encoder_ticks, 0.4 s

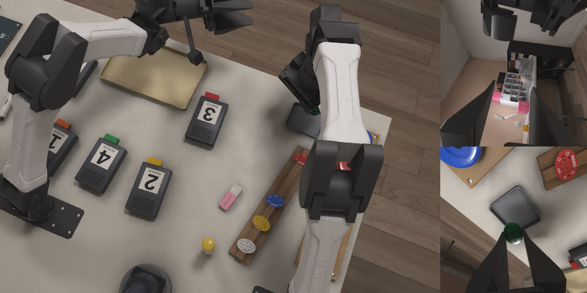R joints 18 43 56 75 85 -46, 493 -180 69, 7 12 -99, -90 44 -1, 27. L joints 14 40 95 -54 44 91, 568 15 203, 48 -87 11, 13 -5 -99, 56. Camera 58 -139 881, 31 13 -94, 38 -92 0
2248,2543,2680,2901,3014,1520,27,2207,2499,3131,1437,2543,3084,56

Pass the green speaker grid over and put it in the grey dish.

2252,2558,2667,2909,3024,1526,24,2207,2499,3131,1437,2543,3084,56
